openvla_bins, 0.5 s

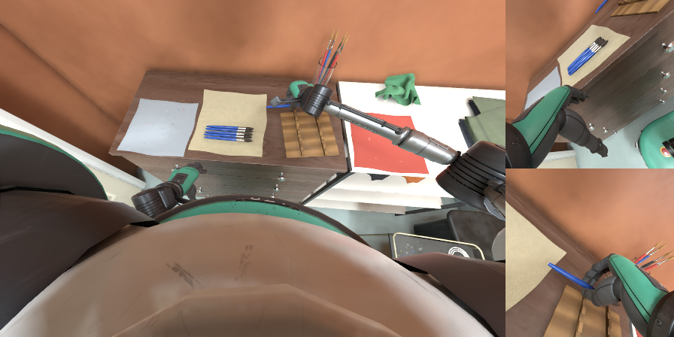R 142 -241 635, -1 16 99, -4 -99 16, 7, tips 15 35 125, 24 57 126, 6 57 125, -10 42 56, -22 42 51. L -184 61 574, 0 38 92, -15 91 -38, 96, tips 15 12 123, 21 -106 124, 4 -106 125, -13 -107 122, -28 -104 102. Base. Head 9 66. Camera 720, 0 -38 -92

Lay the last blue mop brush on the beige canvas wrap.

62 173 112 128 132 139 0 128 128 128 128 128 128 128 128 128 128 128 128 128 128 128 128 128 128 128 128 128 255 128 128 128 128 128 128 128 128 128 128 128 128 128 128 128 128 128 128 128 128
